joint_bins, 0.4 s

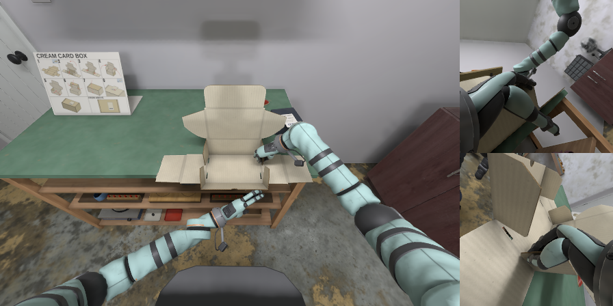R joints 43 28 -25 81 92 -87 -41, 545 -121 854, 26 0 -97, -1 100 0, 0, tips 11 30 104, 18 40 104, 4 40 104. L joints 16 22 -54 94 4 19 8, 373 -78 828, 44 -75 -50, -25 43 -87, 81, tips 13 11 103, 18 -89 104, 3 -89 105. Torso joints 267. Base. Head 1 44. Camera 126 1 1390, 65 1 -76, 1 -100 0

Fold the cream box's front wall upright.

128 128 128 128 128 128 128 0 128 128 128 127 129 129 128 128 128 121 119 143 150 139 76 135 254 128 128 128 128 128 128 128 128 128 128 128 128 128 128 128
